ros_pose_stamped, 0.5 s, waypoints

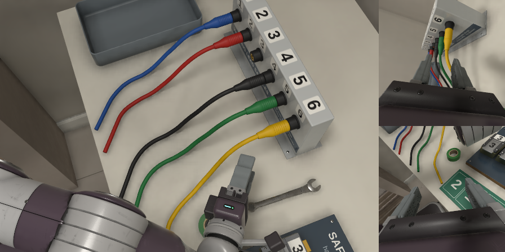R 309 -56 939, 34 72 -61, 89 -45 -4, 94. L 533 178 949, 51 84 -20, 2 -24 -97, 42. Camera 417 -37 1690, 3 40 -91, 98 -19 -5
right_pose: {position: {x: 0.3090, y: -0.0557, z: 0.9386}, orientation: {x: -0.768, y: -0.463, z: -0.367, w: 0.247}}
right_gripper: {position: 0.0940}
left_pose: {position: {x: 0.5330, y: 0.1785, z: 0.9489}, orientation: {x: -0.759, y: 0.156, z: -0.212, w: 0.595}}
left_gripper: {position: 0.0424}

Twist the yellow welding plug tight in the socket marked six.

finished: true
